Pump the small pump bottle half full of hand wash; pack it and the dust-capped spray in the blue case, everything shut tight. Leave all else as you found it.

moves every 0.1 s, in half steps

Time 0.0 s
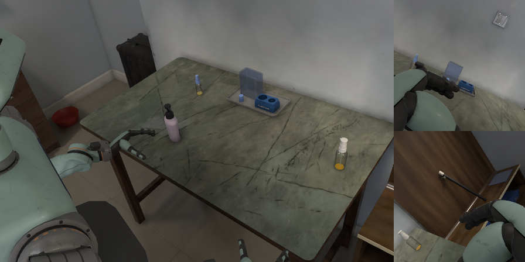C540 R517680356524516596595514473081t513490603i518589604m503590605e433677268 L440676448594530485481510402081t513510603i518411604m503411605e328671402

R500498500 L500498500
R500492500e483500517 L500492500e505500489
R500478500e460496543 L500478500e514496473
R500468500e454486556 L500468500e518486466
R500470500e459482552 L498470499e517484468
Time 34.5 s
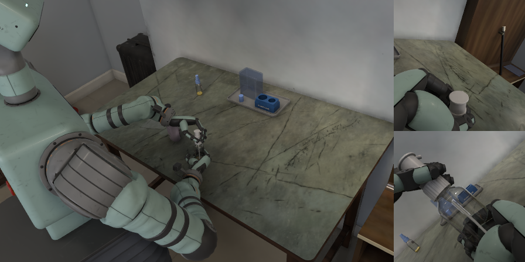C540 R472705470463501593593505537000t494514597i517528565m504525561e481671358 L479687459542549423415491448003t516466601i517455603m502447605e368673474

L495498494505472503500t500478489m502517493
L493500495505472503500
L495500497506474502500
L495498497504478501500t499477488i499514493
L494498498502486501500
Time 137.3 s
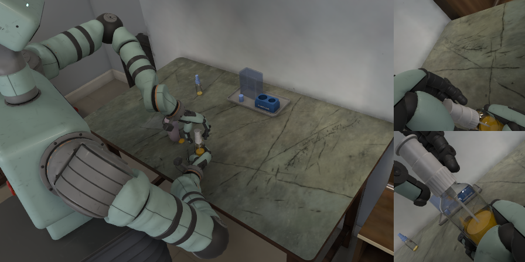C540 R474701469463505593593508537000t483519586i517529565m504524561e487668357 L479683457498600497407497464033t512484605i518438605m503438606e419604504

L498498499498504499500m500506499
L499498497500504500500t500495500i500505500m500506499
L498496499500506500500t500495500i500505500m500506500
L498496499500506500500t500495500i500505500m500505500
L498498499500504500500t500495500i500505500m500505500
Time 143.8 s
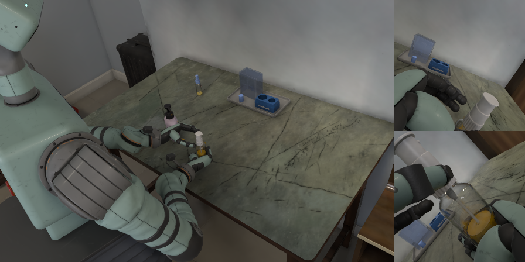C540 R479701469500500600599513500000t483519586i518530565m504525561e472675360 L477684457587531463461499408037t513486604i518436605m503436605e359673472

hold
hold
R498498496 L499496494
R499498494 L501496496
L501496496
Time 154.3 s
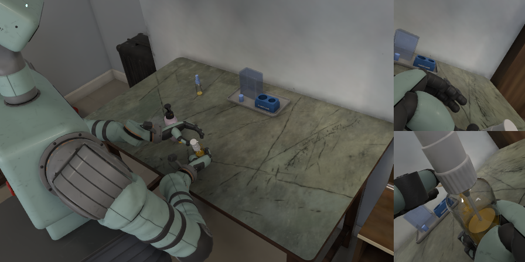C540 R477703468487507599598513512000t482519586i520531565m506526564e478673357 L477684458581531450448500415030t514480600i517437605m503437605e359670477

hold
hold
Lt501516502
hold
hold
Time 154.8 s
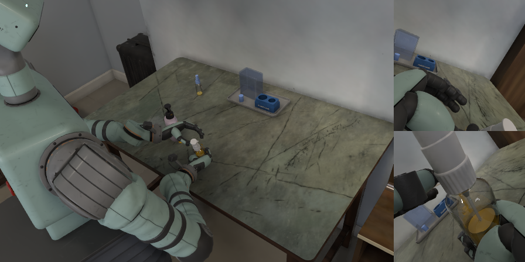C540 R477703468487507599598514512000t482519586i520531565m506526564e478673357 L477684458581531450447500415030t515480600i517437605m503437605e359670477

Rm500500495
Ri500501495 Lt500516502
hold
hold
hold
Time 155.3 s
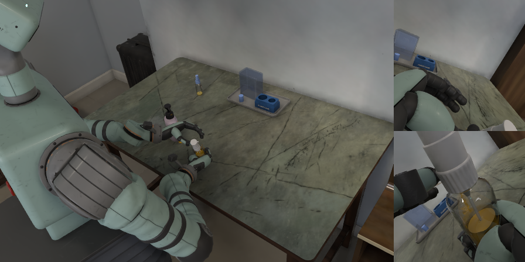C540 R477703468487507599598513512000t482519586i520531566m506525564e478673357 L477684458581531450447500415031t514481600i517437605m503437605e359670477

Rm499500496
hold
Lt499515501
hold
hold
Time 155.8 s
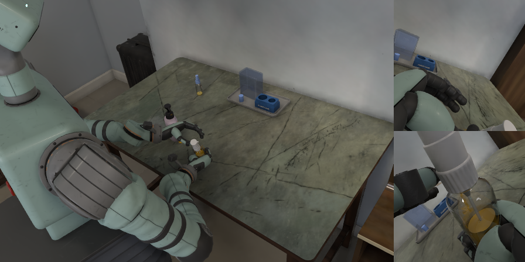C540 R477703468487507599598513512000t482519586i520531566m505525565e478673358 L477684458581531450448500415031t514481600i517437605m503437605e359670477

hold
hold
hold
hold
hold
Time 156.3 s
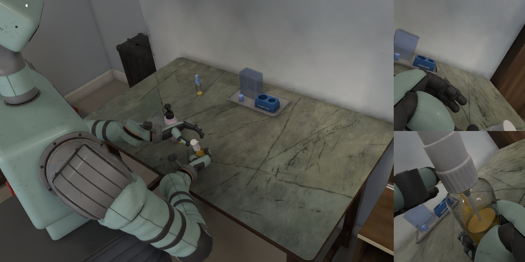C540 R477703469487507599598513512000t482519586i520531566m505525565e478673358 L478684457581531450447500415031t514481600i517437605m503437605e359670477

Lt499515501
hold
hold
hold
hold
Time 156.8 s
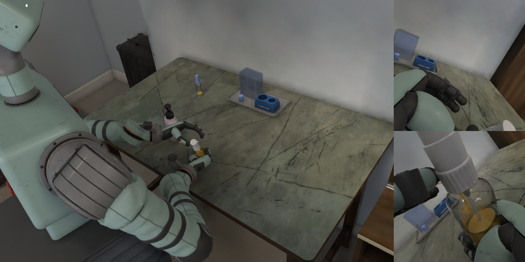C540 R477703469487507599598513512000t482519586i520531566m505525565e478673358 L478684457581531450448500415031t514481599i517437605m503437605e359670477

Lt499515502
hold
hold
hold
hold
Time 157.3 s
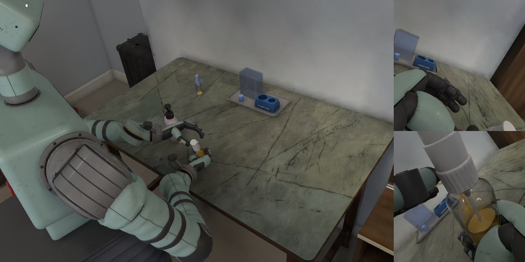C540 R477703469487507599598513512000t482519586i520531566m505525565e478673358 L478684458581531450448500415031t514481600i517437605m503437605e359670477

Lt498515501
hold
hold
hold
hold
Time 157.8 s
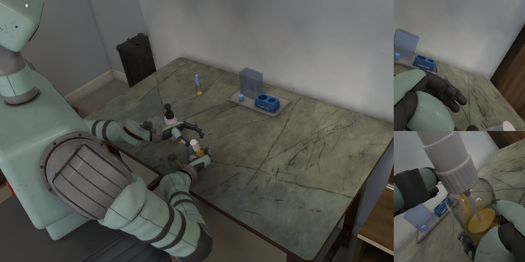C540 R477703469487507599598513512000t482519586i520531566m505525565e478673358 L478684457581531450448500415032t513481599i517437605m503437605e359670477

Lt499514502
hold
hold
hold
hold
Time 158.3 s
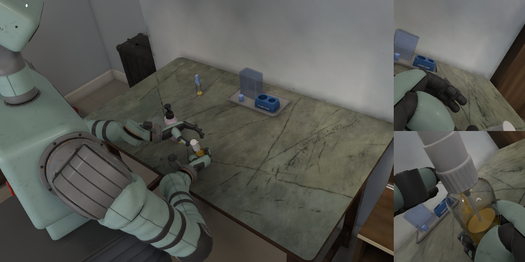C540 R477703469487507599598513512000t482519586i520531566m505525565e478673358 L478684457581531450447500415031t513481600i517437605m503437605e359670477

hold
hold
hold
hold
hold
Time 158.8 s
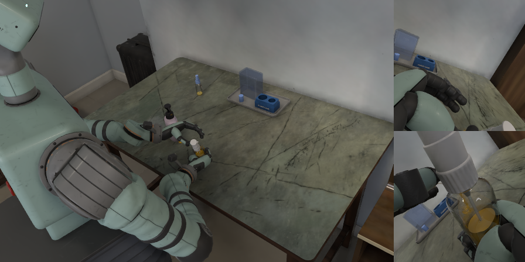C540 R477703469487507599598513512000t482519586i520531566m505525565e478673358 L478684457581531450447500415031t513481600i517437605m503437605e359670477

hold
hold
hold
hold
hold
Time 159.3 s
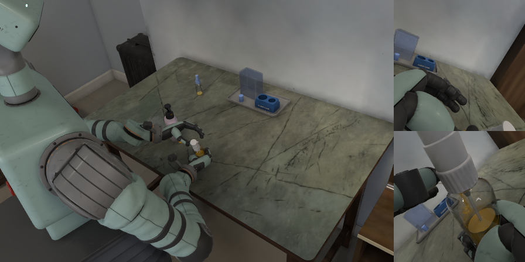C540 R477703469487507599598513512000t482519586i520531566m505525565e478673358 L478684457581531450447500415031t513481600i517437605m503437605e359670477

hold
hold
hold
hold
hold
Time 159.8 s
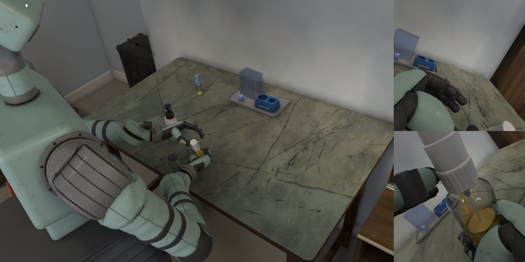C540 R477703469487507599598513512000t482519586i520531566m505525565e478673358 L478684457581531450447500415031t513481600i517437605m503437605e359670477

hold
hold
hold
hold
hold
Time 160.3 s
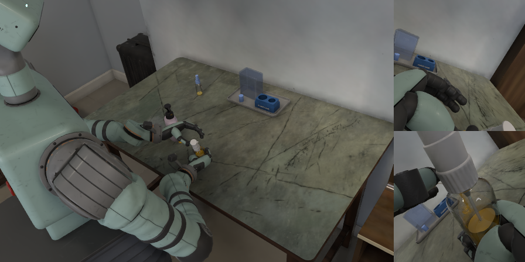C540 R477703469487507599598513512000t482519586i520531566m505525565e478673358 L478684457581531450448500415031t513481600i517437605m503437605e359670477

hold
Lt500515501
hold
hold
hold
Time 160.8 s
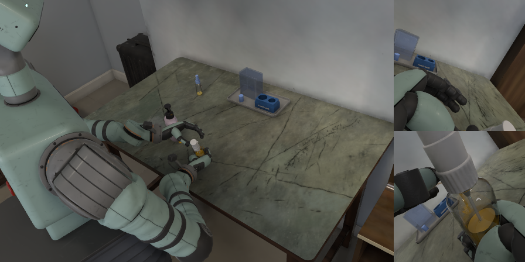C540 R477703469487507599598513512000t482519586i520531566m505525565e478673358 L478684457581531450448500415031t514481599i517437605m503437605e359670477

hold
hold
hold
hold
hold
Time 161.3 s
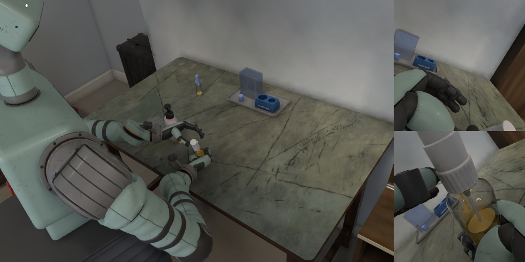C540 R477703469487507599598513512000t482519586i520531566m505525565e478673358 L478684457581531450448500415031t514481599i517437605m503437605e359670477

hold
hold
hold
hold
hold
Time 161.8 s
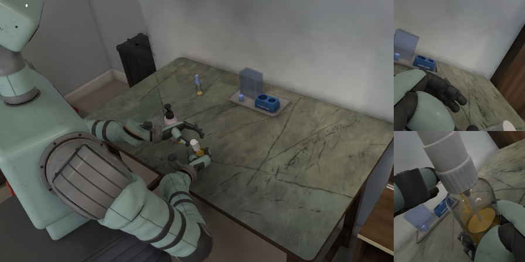C540 R477703469487507599598513512000t482519586i520531566m505525565e478673358 L478684457581531450448500415031t514481599i517437605m503437605e359670477

hold
hold
hold
hold
hold
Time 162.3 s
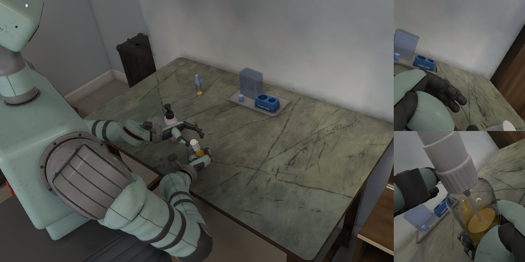C540 R477703469487507599598513512000t482519586i520531566m505525565e478673358 L478684457581531450448500415031t514481599i517437605m503437605e359670477

hold
Lt500515502
hold
hold
hold
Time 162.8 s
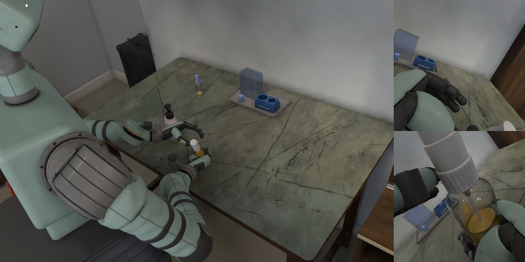C540 R477703469487507599598513512000t482519586i520531566m505525565e478673358 L478684458581531450448500415032t514481600i517437605m503437605e359670477

hold
hold
hold
hold
hold
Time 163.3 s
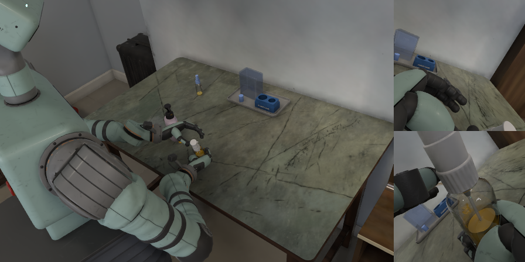C540 R477703469487507599598513512000t482519586i520531566m505525565e478673358 L478684458581531450448500415032t514481600i517437605m503437605e359670477

hold
hold
hold
hold
hold
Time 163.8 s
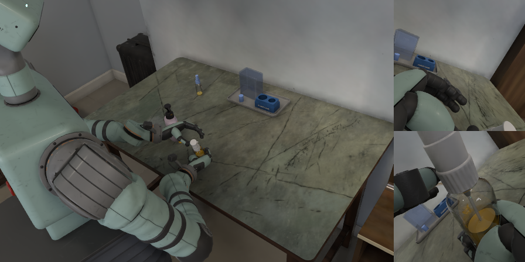C540 R477703469487507599598513512000t482519586i520531566m505525565e478673358 L478684458581531450447500415032t514481600i517437605m503437605e359670477

hold
hold
hold
hold
hold
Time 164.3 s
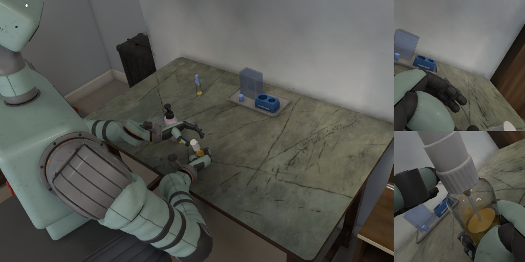C540 R477703469487507599598513512000t482519586i520531566m505525565e478673358 L478684458581531450447500415032t514481600i517437605m503437605e359670477

hold
Lt501514502
hold
hold
hold
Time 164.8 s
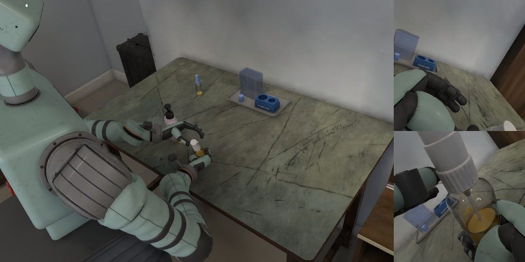C540 R477703469487507599598513512000t482519586i520531566m505525565e478673358 L478684458581531450447500415031t514481600i517437605m503437605e359670477

Lt500515501
hold
hold
hold
hold
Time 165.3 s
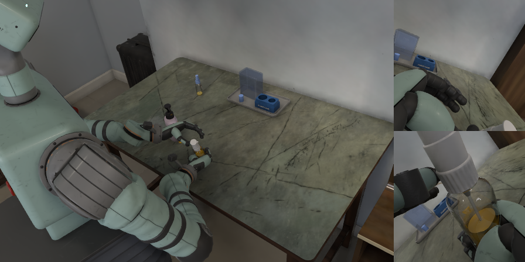C540 R477703469487507599598513512000t482519586i520531566m505525565e478673358 L478684458581531450448500415031t514481600i517437605m503437605e359670477

hold
hold
hold
hold
hold
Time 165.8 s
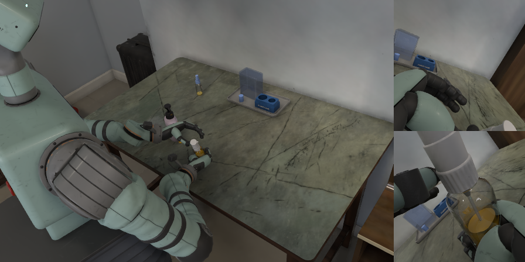C540 R477703469487507599598513512000t482519586i520531566m505525565e478673358 L478684457581531450447500415031t514481600i517437605m503437605e359670477

hold
hold
hold
hold
hold
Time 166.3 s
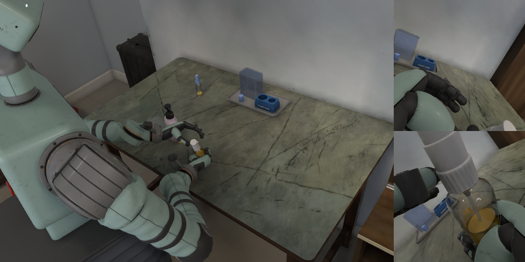C540 R477703469487507599598513512000t482519586i520531566m505525565e478673358 L478684457581531450447500415031t514481600i517437605m503437605e359670477

hold
hold
hold
hold
hold
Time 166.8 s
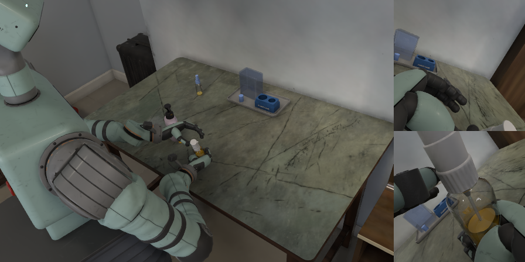C540 R477703469487507599598513512000t482519586i520531566m505525565e478673358 L478684457581531450447500415031t514481600i517437605m503437605e359670477

hold
hold
hold
hold
hold
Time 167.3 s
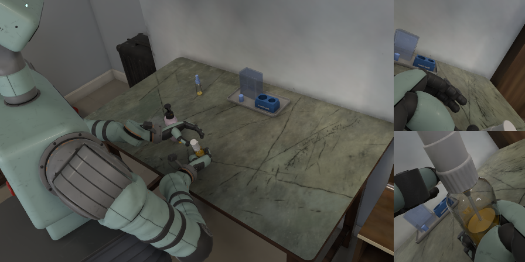C540 R477703469487507599598513512000t482519586i520531566m505525565e478673358 L478684457581531450447500415031t514481600i517437605m503437605e359670477

hold
hold
hold
hold
hold
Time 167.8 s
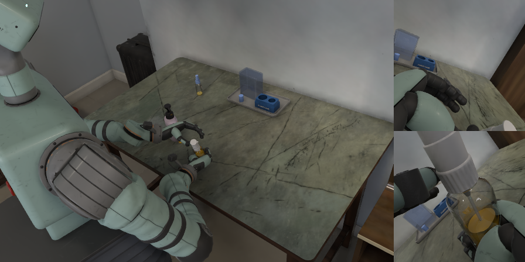C540 R477703469487507599598513512000t482519586i520531566m505525565e478673358 L478684457581531450447500415031t514481600i517437605m503437605e359670477

hold
hold
hold
hold
hold
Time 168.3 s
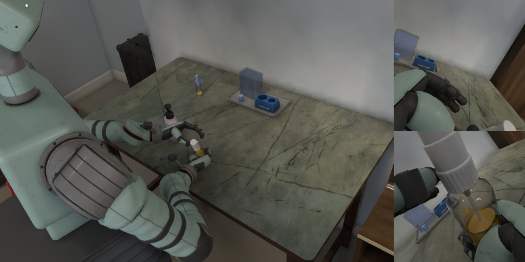C540 R477703469487507599598513512000t482519586i520531566m505525565e478673358 L478684457581531450447500415031t514481600i517437605m503437605e359670477

hold
hold
hold
hold
hold
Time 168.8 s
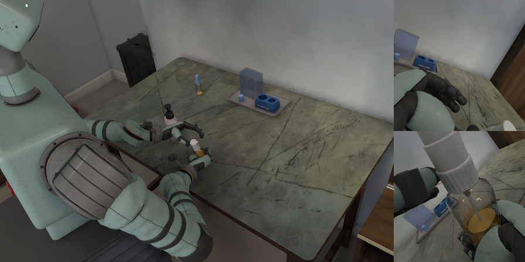C540 R477703469487507599598513512000t482519586i520531566m505525565e478673358 L478684457581531450447500415031t514481600i517437605m503437605e359670477

hold
hold
hold
Lt499515502
hold
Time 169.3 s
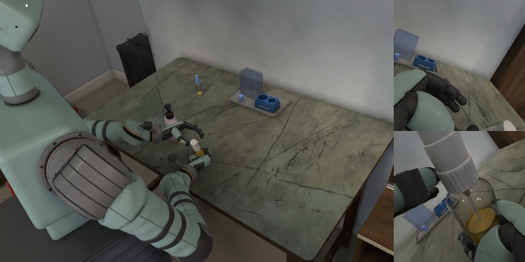C540 R477703469487507599598513512000t482519586i520531566m505525565e478673358 L478684457581531450447500415031t514481600i517437605m503437605e359670477

hold
hold
hold
hold
hold
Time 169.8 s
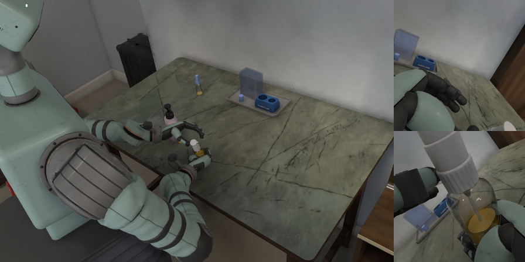C540 R477703468487507599598513512000t482519586i520531566m505525565e478673358 L478684458581531450447500415032t514481600i517437605m503437605e359670477

hold
hold
hold
hold
hold
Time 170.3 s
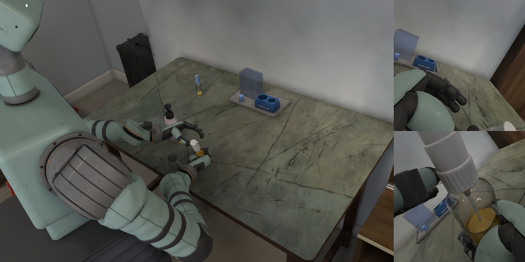C540 R477703468487507599598513512000t482519586i520531566m505525565e478673358 L478684458581531450448500415032t514481600i517437605m503437605e359670477

Lt500514501
hold
hold
hold
hold
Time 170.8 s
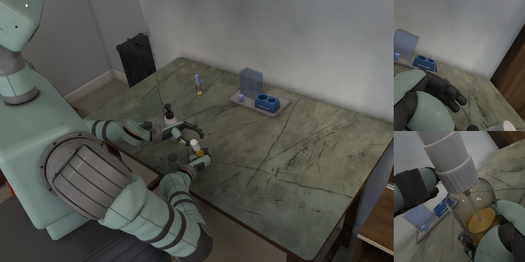C540 R477703469487507599598513512000t482519586i520531566m505525565e478673358 L478684457581531450447500415031t514481600i517437605m503437605e359670477

hold
hold
hold
hold
hold
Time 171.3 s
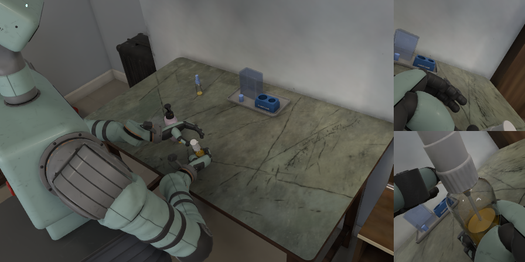C540 R477703469487507599598513512000t482519586i520531566m505525565e478673358 L478684457581531450447500415031t514481600i517437605m503437605e359670477

hold
hold
hold
hold
hold
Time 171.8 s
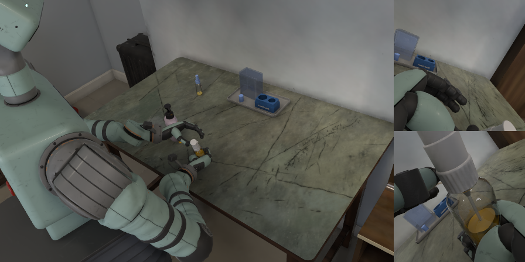C540 R477703469487507599598513512000t482519586i520531566m505525565e478673358 L478684457581531450447500415031t514481600i517437605m503437605e359670477

hold
hold
hold
hold
hold
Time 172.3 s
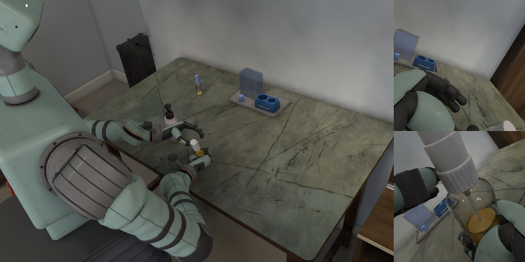C540 R477703469487507599598513512000t482519586i520531566m505525565e478673358 L478684457581531450447500415031t514481600i517437605m503437605e359670477

hold
hold
hold
hold
hold
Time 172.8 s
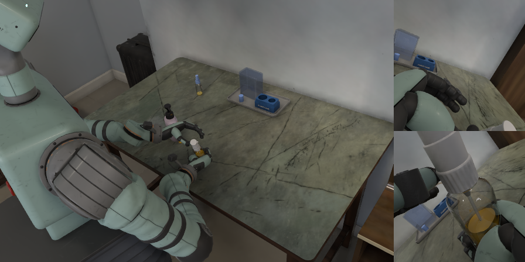C540 R477703469487507599598513512000t482519586i520531566m505525565e478673358 L478684457581531450447500415031t514481600i517437605m503437605e359670477

hold
hold
hold
hold
hold
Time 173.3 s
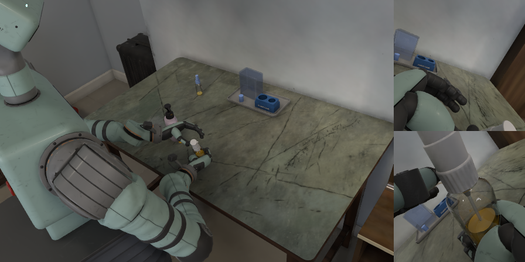C540 R477703469487507599598513512000t482519586i520531566m505525565e478673358 L478684457581531450447500415031t514481600i517437605m503437605e359670477

hold
hold
hold
L503498499
L502498508
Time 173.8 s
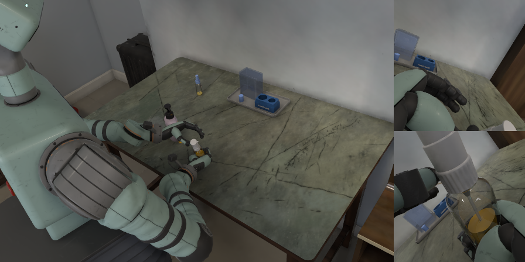C540 R477703469487507599598513512000t482519586i520531566m505525565e478673358 L478684458581531450447500415031t514481600i517437605m503437605e359670478

L496496517
L490494522
L482490519t499509501
L478488514t499504501
L483490507t499494503
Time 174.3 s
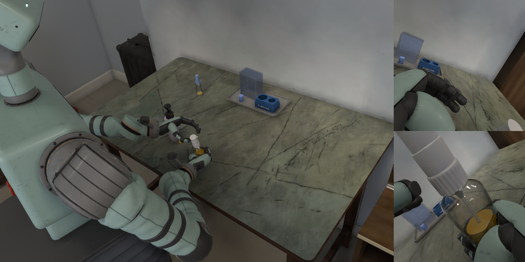C540 R477703470487510599599513511000t483519586i520531566m505525565e478673358 L474683463581531450448500415044t514494601i517437605m503437605e355667480

Rm500500497 L489492502t499491503e491494506
R499496497498500499500 L493494500t499491502e495496504
L498496499e499498502
Le501500498
Lt500499500
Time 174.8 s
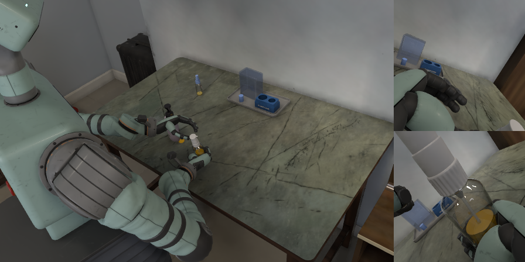C540 R477703469488511599599513511000t483518586i520531566m505525565e478673358 L473682464581531450448500415035t513485604i517437605m503437605e354666481

hold
hold
hold
hold
hold
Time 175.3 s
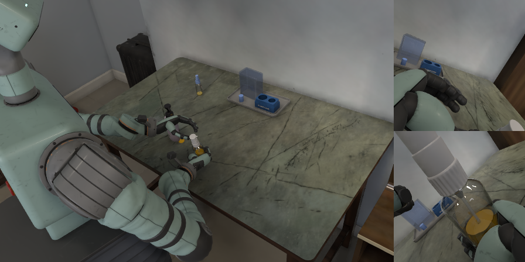C540 R477703469488511599599513511000t483518586i520531566m505525565e478673358 L473682464581531451448500415035t513484604i517437605m503437605e354666481

L498498496503500499500
L496498492508508496500
L495500487515516493500
L491502482519520494500
L490502476520520492500
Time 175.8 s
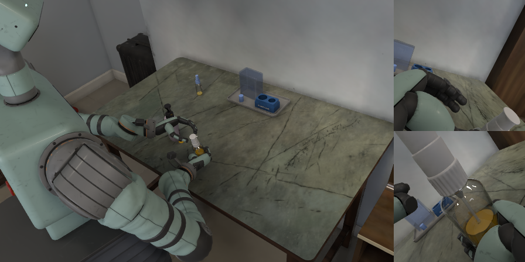C540 R477703469488511599599513511000t483518586i520531566m505525565e478673358 L472682462578532447442508419035t513484604i517437605m503437605e353665482

L494502477517520493500
L502500480516518494500
L511498481512512496500
L519498479507508497500
L519500479
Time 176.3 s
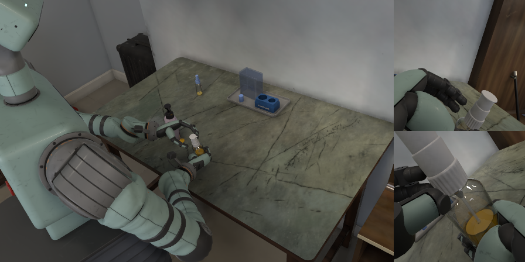C540 R477703469488511599599513511000t483518586i520531566m505525565e478673358 L473684456571537440431523432035t513484604i517437605m503437605e355665483

L518498481e523504502
L511496488e517502504
L502498494e506500502
hold
hold
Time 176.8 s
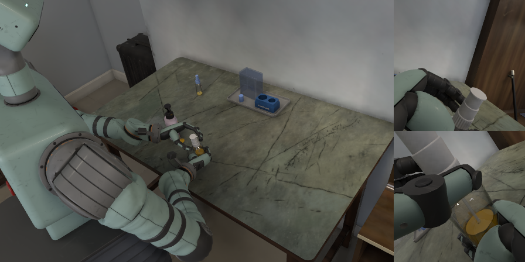C540 R477703469488511599599513511000t483518586i520531566m505525565e478673358 L476684453571537440430523432035t513484604i517437605m503437605e358666483

L500496500503500499500t500498500i500503500m500503500
Ri500500496 Lt500496500i500505500m500505500
Lt500496500i500505500
Lt500496500i500505500m500505500
Lt500496500i500505500m500505500
